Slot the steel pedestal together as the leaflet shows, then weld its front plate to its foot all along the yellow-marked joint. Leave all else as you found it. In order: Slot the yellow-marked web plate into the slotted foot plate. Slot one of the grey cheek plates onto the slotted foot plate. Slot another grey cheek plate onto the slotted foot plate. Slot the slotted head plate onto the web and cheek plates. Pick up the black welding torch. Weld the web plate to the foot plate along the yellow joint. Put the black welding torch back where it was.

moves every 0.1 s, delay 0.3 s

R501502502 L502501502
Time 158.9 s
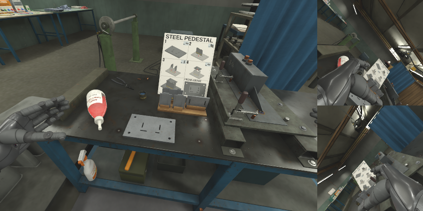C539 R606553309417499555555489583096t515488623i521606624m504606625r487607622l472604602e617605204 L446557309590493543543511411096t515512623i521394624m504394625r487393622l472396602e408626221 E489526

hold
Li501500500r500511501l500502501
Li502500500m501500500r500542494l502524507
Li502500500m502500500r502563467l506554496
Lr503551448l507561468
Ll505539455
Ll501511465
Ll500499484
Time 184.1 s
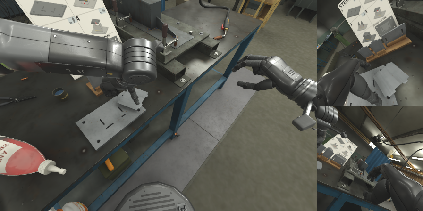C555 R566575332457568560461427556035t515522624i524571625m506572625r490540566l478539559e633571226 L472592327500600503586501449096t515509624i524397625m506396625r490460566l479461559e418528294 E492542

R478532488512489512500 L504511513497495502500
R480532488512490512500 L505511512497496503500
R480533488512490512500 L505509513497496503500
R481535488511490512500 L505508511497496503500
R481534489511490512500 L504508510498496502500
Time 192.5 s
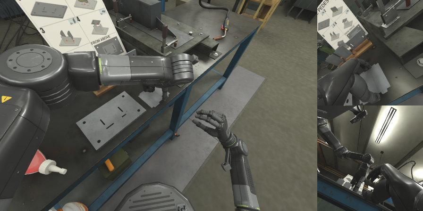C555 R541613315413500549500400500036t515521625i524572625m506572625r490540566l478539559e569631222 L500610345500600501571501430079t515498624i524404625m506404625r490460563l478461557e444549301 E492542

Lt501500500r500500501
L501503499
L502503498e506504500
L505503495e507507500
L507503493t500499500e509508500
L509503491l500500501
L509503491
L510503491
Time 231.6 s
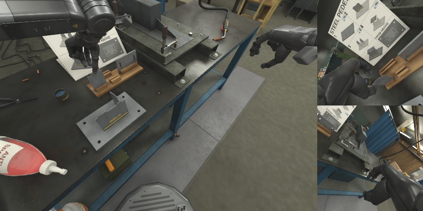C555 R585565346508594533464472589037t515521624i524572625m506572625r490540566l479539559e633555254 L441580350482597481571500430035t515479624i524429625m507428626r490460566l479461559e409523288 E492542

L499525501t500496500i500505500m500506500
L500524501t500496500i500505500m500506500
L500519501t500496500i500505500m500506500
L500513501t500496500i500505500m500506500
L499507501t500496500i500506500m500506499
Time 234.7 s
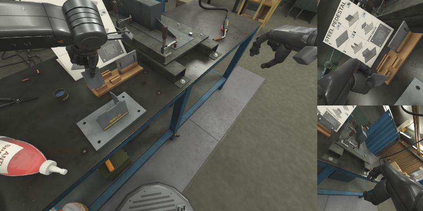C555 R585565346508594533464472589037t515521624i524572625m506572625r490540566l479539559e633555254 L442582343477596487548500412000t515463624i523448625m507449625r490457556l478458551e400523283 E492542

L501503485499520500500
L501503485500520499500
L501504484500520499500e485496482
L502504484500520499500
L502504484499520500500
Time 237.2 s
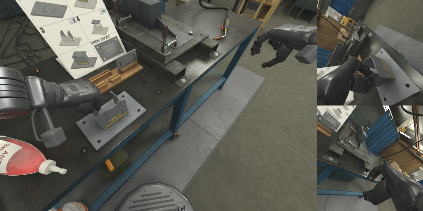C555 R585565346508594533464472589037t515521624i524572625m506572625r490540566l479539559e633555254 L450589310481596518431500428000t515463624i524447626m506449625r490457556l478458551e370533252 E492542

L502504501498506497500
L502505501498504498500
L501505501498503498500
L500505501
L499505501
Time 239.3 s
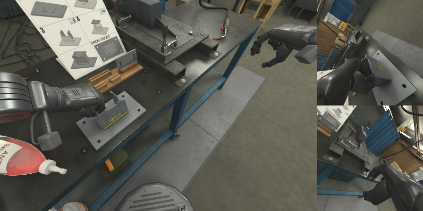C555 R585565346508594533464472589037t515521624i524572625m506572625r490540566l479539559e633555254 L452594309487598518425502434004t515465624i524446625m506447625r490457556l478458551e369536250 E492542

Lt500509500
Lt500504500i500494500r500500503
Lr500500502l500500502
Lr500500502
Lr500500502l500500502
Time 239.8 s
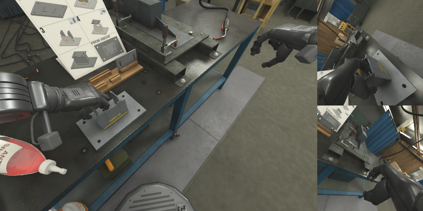C555 R585565346508594533464472589037t515521624i524572625m506572625r490540566l479539559e633555254 L452594309487598518425502434035t515479624i524428626m506429625r490460562l479461556e369537250 E492542

Lr500500502l500500502
Lr500500502
hold
L499501501
L499500501
L499497501
L498492501
L498482501e503485497
L498473502e503480496
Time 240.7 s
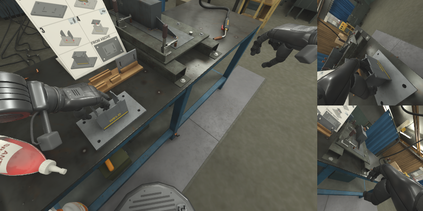C555 R585565346508594533464472589037t515521624i524572625m506572625r490540566l479539559e633555254 L452593309487598518425502434036t515479624i524428625m506428625r490460566l478461559e369536250 E492542

L500469506500497499500
L501473511499494498500
L503482520499489497500
L504492528499485495500
L505500533500481495500
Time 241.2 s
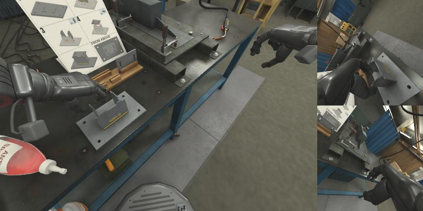C555 R585565346508594533464472589037t515521624i524572625m506572625r490540566l479539559e633555254 L452582310488598518427503432036t515479624i524428625m506428625r490460566l478461559e369532249 E492542

L505503535500479494500
L506503535500479494500e522487528
L506503535500479494500
L506503535500479495500
L505504535500480495500
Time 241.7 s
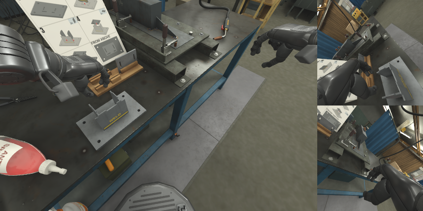C555 R585565346508594533464472589037t515521624i524572625m506572625r490540566l479539559e633555254 L454579323491599513449507414036t515479624i524428625m506428625r490460566l478461559e375528258 E492542

L505503536500480494500
L505503535500479494500
L506503535500479494500
L506503535500479494500e530492524
L506503535500479494500
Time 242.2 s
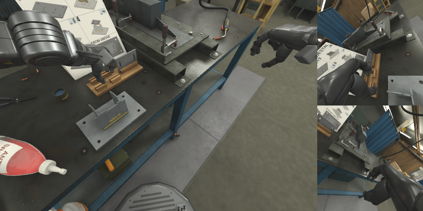C555 R585565346508594533464472589037t515521624i524572625m506572625r490540566l479539559e633555254 L458580340496599511482510402036t515479624i524428625m506428625r490460566l478461559e384526270 E492542

L505504535500479495500
L505504535500480495500
L505504535500480495500
L506503535500479494500
L506503535500479494500
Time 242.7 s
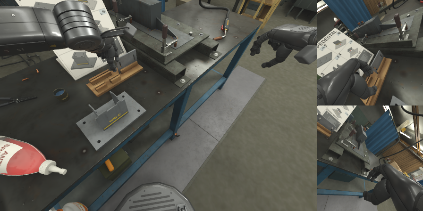C555 R585565346508594533464472589037t515521624i524572625m506572625r490540566l479539559e633555254 L461581356502600510518509402036t515479624i524428625m506428625r490460566l478461559e397526282 E492542

L506504535500479494500
L505504535500479495500
L506504534500480495500
L505503531500481495500
L504503524500485496500
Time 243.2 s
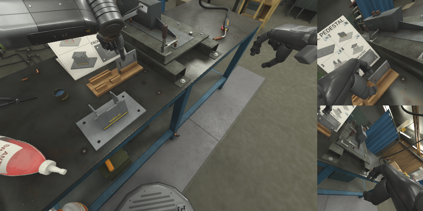C555 R585565346508594533464472589037t515521624i524572625m506572625r490540566l479539559e633555254 L464582373508599511551505414036t515479624i524428625m506428625r490460566l478461559e412530292 E492542

L502502517500490497500
hold
L499501504
hold
hold
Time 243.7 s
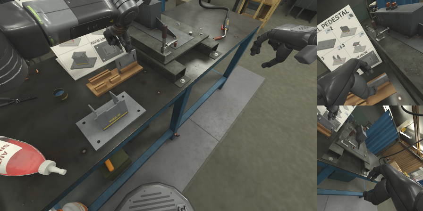C555 R584565345508594533464472589037t515521624i524572625m506572625r490540566l479539559e633555253 L467582384512599512571500430036t515479624i524428625m506428625r490460566l478461559e429534298 E492542

L499502502
hold
hold
L499502502
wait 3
L500505502t500495500i500505500m500504501
L499509502500499500500
L499515502i500505500m500505500
L499520502t500496500i500506500m500506500
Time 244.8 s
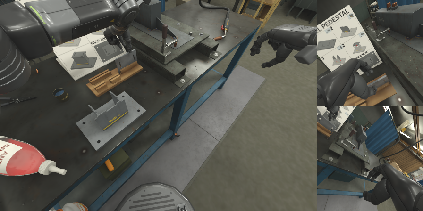C555 R584565345508594533464472589037t515521624i524572625m506572625r490540566l479539559e633555254 L467583385512598513571501430036t515479624i524428625m506428625r490460566l478461559e430535298 E492542

L500524502t500496500i500505500m500506500
L500524502t500496500i500506500m500505500
L499519502t500496500i500506500m500506500
L499513501t500496500i500506500m500506500
Lt500496500i500506500m500506500
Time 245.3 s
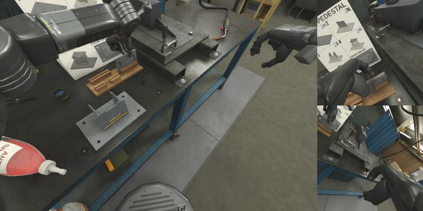C555 R584565345508594533464472589037t515521624i524572625m506572625r490540566l479539559e633555254 L467590385512598513572501430020t515472624i524437626m506437626r490460566l478461559e430538299 E492542

Lt500496500i500506500m500506500
L499502502t500496500i500506500m500506500
Lt500496500i500505499
Lt500499500i500502499m500502499
Lt500493498i499503499m500503498
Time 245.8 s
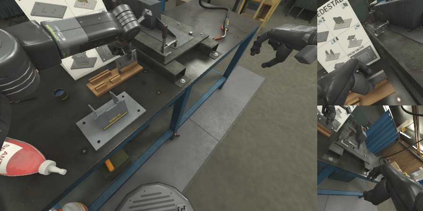C555 R584565345508594533464472589037t515521624i524572625m506572625r490540566l479539559e633555254 L467594385511598513572501430005t515466624i524445626m506445626r490460566l478461559e430540299 E492542

Lt501488496i498506498m500505497r500500497l501500497
Lt501485495i498508497m499507496
Lr500500497
Lt501485495i498508497m499508496r500500497l501500498
Lt502485495l500500498
Lr500500497l500500498
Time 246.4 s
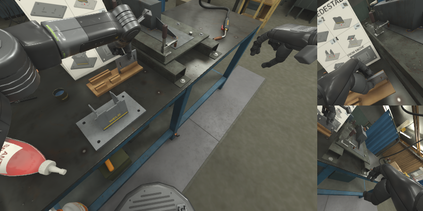C555 R585565345508594533464472589037t515521624i524572625m506572625r490540566l479539559e633555254 L466594385511598513572501430001t515464624i524448626m506448625r490460563l479461557e430540299 E492542

Lr500500497l500500498
L500499501
L500494501i498508497r500499498l500499498
L499483501500499499500
L499470502499499498500
L498459502496500496500r499499499l500499499
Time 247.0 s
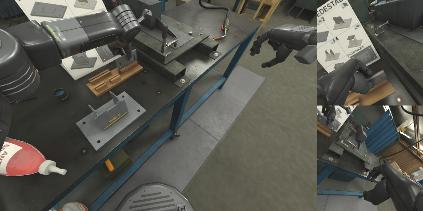C555 R585565345508594533464472589037t515521624i524572625m506572625r490540566l479539559e633555253 L467594385511598513572501430001t515464624i524448626m506448625r490460559l479461553e430540299 E492542

L498455501493501493500
L496460497490500491500
L495472490488500488500r500499499l500499499
L494486483486500486500
L492496477485501485500
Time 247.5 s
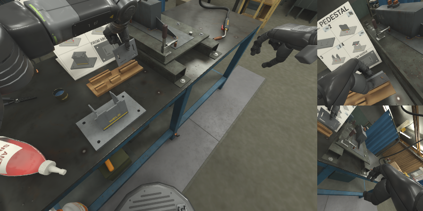C555 R585565345508594533464472589037t515521624i524572625m506572625r490540566l479539559e633555253 L467580385516598509572494431001t515464624i524448626m506448625r490459557l478459552e431534298 E492542

L491502474485501485500
L491504473485501485500
L492505473484500484500
L492505472484500484500
L492505472484501484500
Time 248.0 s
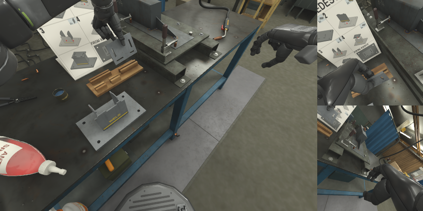C555 R584565345508594533464472589037t515521624i524572625m506572625r490540566l479539559e633555253 L465572375537592487567464435001t515464624i524449626m506448626r490458556l478458551e425532296 E492542

L492505472484501485500
L492506472484501485500
L492506472484500485500
L492506472484500484500
L492506471484500484500
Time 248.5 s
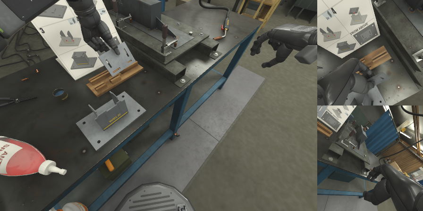C555 R585565345508594533464472589037t515521624i524572625m506572625r490540566l479539559e633555253 L463573360559573466553433447001t515464624i524449626m506447626r490458556l478458551e413537293 E492542

L493508471484501484500
L493509472484501484500
L494511473484501484500e480516489
L494512474484501484500
L494514474484501485500
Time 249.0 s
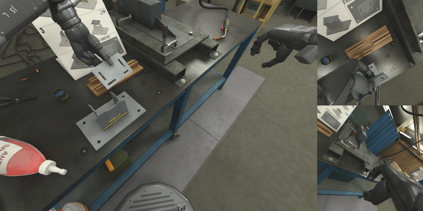C555 R585565345508594533464472589037t515521624i524572625m506572625r490540566l479539559e633555253 L460575344574545451532411467001t515464624i524449626m506447626r490458556l478458551e402546289 E492542

L494515474484501485500t504484494r500499500
L494515475484500485500
L495515475485500485500
L495512479487500487500
L496509485490501490500
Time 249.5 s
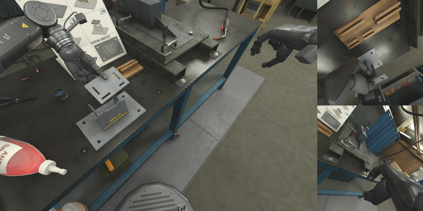C555 R585565345508594533464472589037t515521624i524572625m506572625r490540566l479539559e633555253 L458578330581511442508401491001t515464624i524449626m506447626r490458556l478458551e393556283 E492542

L497505493494501494500
L499503498
hold
hold
hold
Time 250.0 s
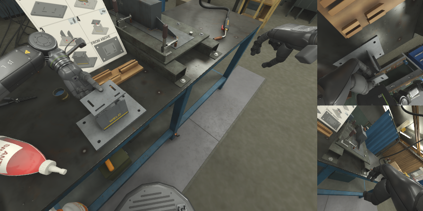C555 R585565346508594533464472589037t515521624i524572625m506572625r490540566l479539559e634555253 L457582321580485442489401510001t515464624i524449626m506447625r490457556l478458551e389566278 E492542

L498504502499500501500
L498507502498501502500
L498511503497502503500
L498513503497502503500
L498512502497502503500
L499510501
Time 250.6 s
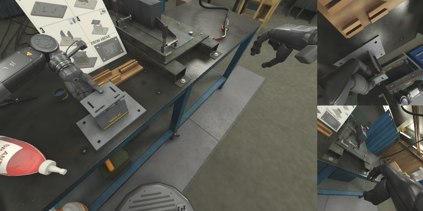C555 R585565346508594533464472589037t515521624i524572625m506572625r490540566l479539559e634555253 L456584320580485442491401512001t515464624i524449626m506447625r490457556l478458551e389566278 E492542

L499507502
L499506502
L499506502
L499507502
L499507502
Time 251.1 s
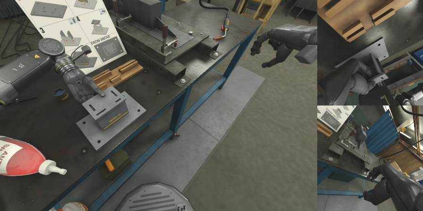C555 R585565345508594533464472589037t515521624i524572625m506572625r490540566l479539559e633555253 L456588320579486440494401515001t515464624i524449626m506447625r490457556l478458551e391567280 E492542

L499505502
L499504502
Lm500506498
hold
hold
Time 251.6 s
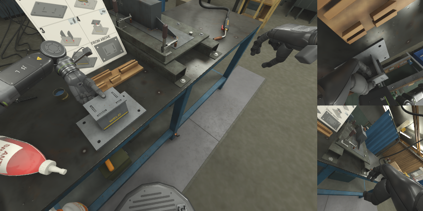C555 R585565346508594533464472589037t515521624i524572625m506572625r490540566l479539559e633555254 L456590321579486440494401515001t515465624i524450625m506448625r490457556l478458551e391568280 E492542

Rt500499501i500502501
Rt500492502i500510502m500505501r500499505l500500501
Rt500481502i499518502m499516502r499501525l501498514
Rt500473499i498526499m498525501r497527550l499509538
Rt500475497i497523497m498525500r498560548l493541547
Rm499519498r499559528l492564527
Rr500535507l492554505
Rr500514499l499526494
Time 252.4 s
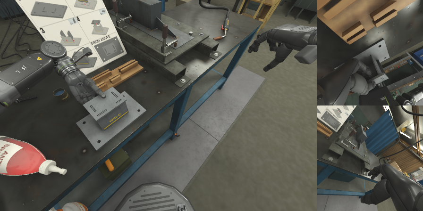C555 R585565346508594533464472589072t515503626i523592627m505588628r489542594l480537577e633555254 L456590321579486440494401515001t515466624i524450625m507448625r490457556l478458551e391568280 E492542

Rr500508499l501509496 Li498505498
hold
Rt500510502i500492501m500494500r500496499l500499501 L499504502t502491498i499503499m499503499
R494500505499501499500t500516502i500487501m500489500r500489499l500493504 Lt500501500i501500500m500501500
R492503503498502499500t500515501i500486501m500489500r500490499l500492504 L499504502500500501500i501499500m500499500
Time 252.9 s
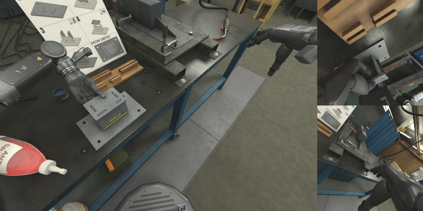C555 R585565346508594533464472589096t515488623i521605624m504606626r488603623l472602604e633555254 L456590321579486440494401515001t515466624i524450625m507448625r490457556l478458551e391568280 E492542

R489506502497502498500t500510500i500490500m500489500r500489500l501491504e502491496 Lt500501500i500498500m500498500
R488509499496501497500t500502500i500496500m500495500r500494500l500492503e501493497 Lt500500499i500497500m500497500
R486512497495501496500t500502500i500498500m500495500r500495500l500498501 L498501501t501501499i500496500m500496500
R484516494494501495500t500501500i500501500m499500500r500498500l500498501 L497501503t501506499i500488500m500488500r500501502l500502503
R482518492493502495500t500507500i500498500m500499500 L495501505501500500500t501510499i500486500m500487500r500502506l500501503
